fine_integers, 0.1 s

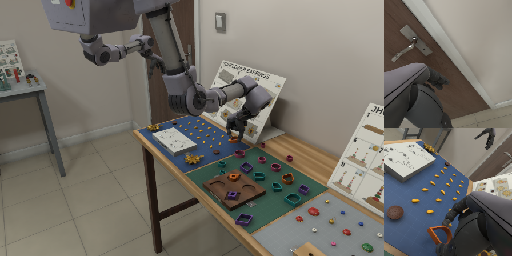R 418 -242 46, 1 -1 -100, 27 96 0, 16, tips 15 25 124, 23 70 125, 5 43 69, -11 41 62, -27 38 56. L 593 425 159, 0 0 -100, -100 0 0, 96, tips 15 12 123, 26 -105 124, 5 -106 125, -16 -106 122, -40 -102 103. Base. Camera -482 -837 614, 66 61 -44, 67 -74 -3
41792,-24236,4637,4306,31042,-94,1624,1513,2529,12438,2250,6961,12539,500,4344,6943,-1146,4094,6241,-2713,3771,5622,59271,42456,15859,22211,-22212,9,9600,1505,1197,12309,2592,-10542,12444,500,-10619,12530,-1612,-10634,12168,-3972,-10202,10318,0,0,0

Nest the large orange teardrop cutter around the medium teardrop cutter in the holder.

40575,-25102,5732,7316,30479,-92,149,1598,2956,12373,2251,6574,12458,500,4337,6997,-1134,4109,6234,-2707,3772,5610,59273,42444,15860,22219,-22209,1,9600,1500,1194,12310,2591,-10540,12445,500,-10616,12531,-1612,-10633,12168,-3972,-10201,10319,-4,-8,-1
